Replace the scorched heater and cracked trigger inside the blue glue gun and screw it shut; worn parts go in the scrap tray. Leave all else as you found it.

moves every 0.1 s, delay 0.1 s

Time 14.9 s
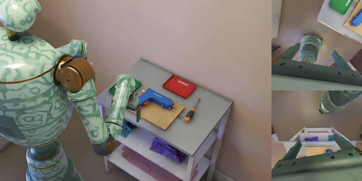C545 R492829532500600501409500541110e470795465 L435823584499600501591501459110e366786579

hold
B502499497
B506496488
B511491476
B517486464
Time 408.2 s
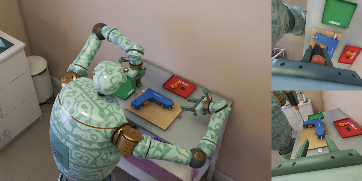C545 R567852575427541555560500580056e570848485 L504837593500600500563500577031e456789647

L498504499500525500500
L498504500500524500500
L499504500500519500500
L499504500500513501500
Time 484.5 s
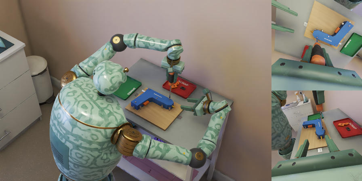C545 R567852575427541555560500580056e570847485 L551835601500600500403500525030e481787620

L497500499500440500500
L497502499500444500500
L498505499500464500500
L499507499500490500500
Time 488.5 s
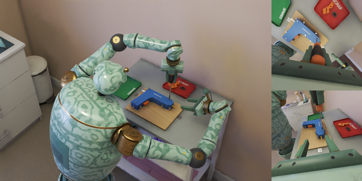C545 R567852575427541555560500580056e570847485 L550835599500600500600500508030e481787620

L501499501500440501500
L501500501500440501500
L500500501500440500500
L500499501501440500500
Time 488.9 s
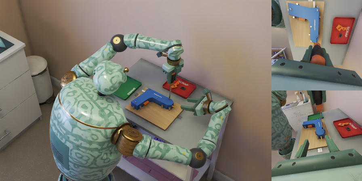C545 R567852575427541555560500580056e570847485 L551835599500600500559500581030e481787620

L500499502501440501500
L499499501500440501500
L499500501500441500500
L498499502500441500500
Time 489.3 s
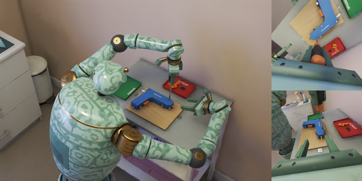C545 R567853575427541555560500580056e570847485 L551835600500600500476500597030e481787620

L498499501500440501500
L498499501500440501500
L497499501501440501500
L497499500501440500500
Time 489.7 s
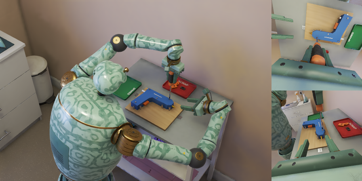C545 R567853575427541555560500580056e570847485 L551835600500600500411500545030e481787620

L497499500500440500500
L497501499500440501500
L498503499500444501500
L499505499500464500500
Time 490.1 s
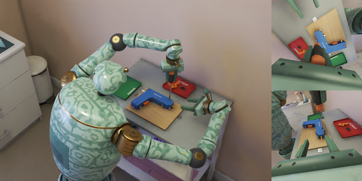C545 R567852575427541555560500580056e570847485 L550836600500600500408500462030e481787621

L499506500500490500500
L499505500500522500500
L501504500500546500500
L501504500500558500500
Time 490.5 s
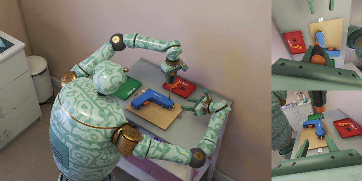C545 R567852575427541555560500580056e570847485 L550837600501600500407501462030e481788622

L501504500500560500500
L501504499500561500500
L502504499500561500500
L501504499500561500500
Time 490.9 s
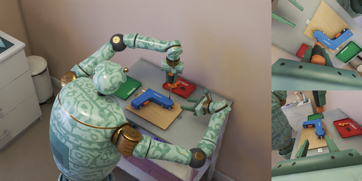C545 R567852575427541555560500580056e570847485 L551837600500600500411500545030e481788621

L501504499500561500500
L500504498500562500500
L500504498500561500500
L500504498500561500500
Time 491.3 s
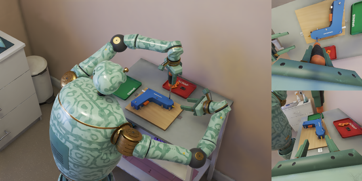C545 R567852575427541555560500580056e570847485 L551837600500600500476500597030e482788620

L499504498500561500500
L499504498500561500500
L499504498500562500500
L498504499500562500500
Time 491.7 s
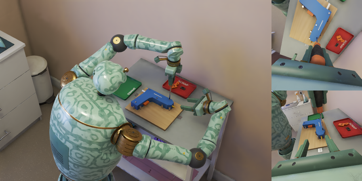C545 R567852575427541555560500580056e570847485 L551837599501600500558499581030e482788620

L498504499499561500500
L498504499499561500500
L498504499500561500500
L498504500500561500500
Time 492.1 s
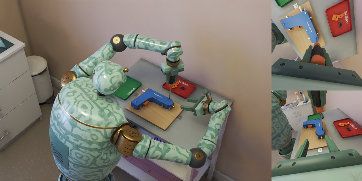C545 R567852575427541555560500580056e570847485 L550837599501600500600499508030e481787621

L498504500500561500500
L498504501500561500500
L498504501500557500500
L499504501500537500500
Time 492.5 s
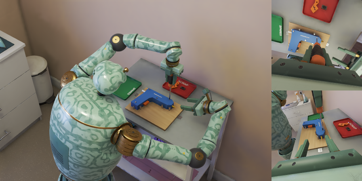C545 R567852575427541555560500580056e570847485 L550837599501600500571500430030e480787622

L499504500500516501500
hold
hold
L499498500
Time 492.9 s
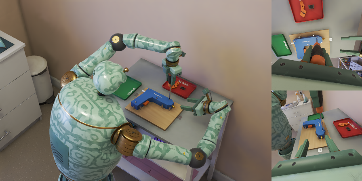C545 R567852575427541555560500580056e570847485 L549837599500600500553500415030e480787622

L500494500500497501500
L500493499500476500500
L500496498500454500500
L501498499500443500500
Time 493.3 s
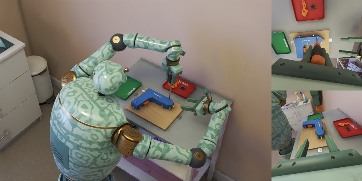C545 R567852575427541555560500580056e570847485 L550835599500600500571500430030e481787621

L501499499500441500500
L501499499500440500500
L501499499500440500500
L501500500500440500500
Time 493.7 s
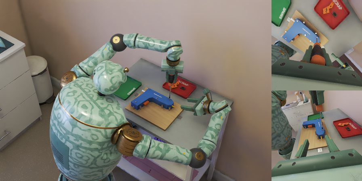C545 R567852575427541555560500580056e570847485 L550835599500600500600500508030e481787620

L501500501500441501500
L501499501500441501500
L501499501501440500500
L500499501501440500500
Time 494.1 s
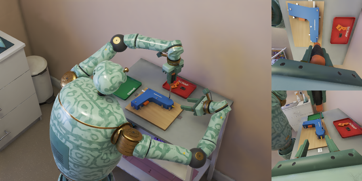C545 R567852575427541555560500580056e570847485 L551835599500600500559500581030e482787619

L499499502500440500500
L499499502500440500500
L499500502500440501500
L499500501500440501500
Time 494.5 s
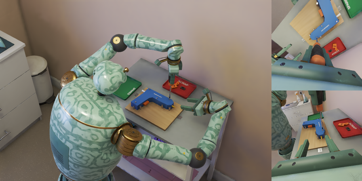C545 R567852575427541555560500580056e570847485 L551835600500600500477500597030e481787620

L498499501500440501500
L497499501501440500500
L497499501501440500500
L497499500500440501500
